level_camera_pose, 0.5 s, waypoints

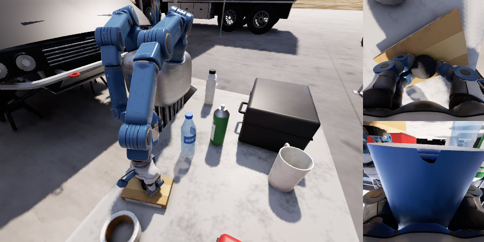R -123 434 498, 76 0 -65, 65 0 76, 55, tips 0 -41 115, 15 35 117, -15 37 117. L -121 511 314, 0 100 0, -81 0 59, 32, tips 0 30 114, 15 -23 117, -16 -25 117. Camera 1302, 0 61 79, 100 0 0
R469608375576500435565500576055t500500500i500500500m500500500 L470628329500600500419500559032t500500500i500500500m500500500

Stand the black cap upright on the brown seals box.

R469608375576500435565500576040t500519494i500481494m500480494 L470628329500600500419500559036t500503500i500498500m500497500
